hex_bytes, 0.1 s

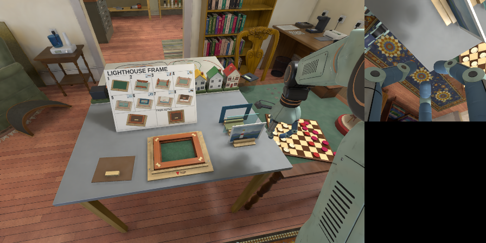R 371 484 403, 9 99 -6, 86 -5 51, 30, tips 0 -23 146, 20 11 147, -20 11 146. Base. Camera 659, 0 72 69, 100 0 0

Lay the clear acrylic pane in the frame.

91D8217E780E8247CEC9F800800800800800800800800800800800800
